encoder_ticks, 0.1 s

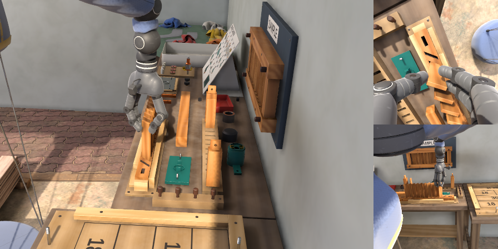R joints 103 42 -118 105 -68 5 -3, 742 -267 149, -2 3 -100, -90 44 3, 23, tips 0 -25 176, 15 14 175, -15 28 179. Torso joints 818. Base. Camera 909 -1468 698, -3 91 -41, 100 5 4
3215,2531,700,3241,1277,2108,2015,23,0,-25,176,15,14,175,-15,28,179,818,0,0,2048

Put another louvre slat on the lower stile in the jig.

3218,2532,702,3242,1274,2111,2015,29,0,-28,176,15,18,176,-15,31,179,818,0,0,2048
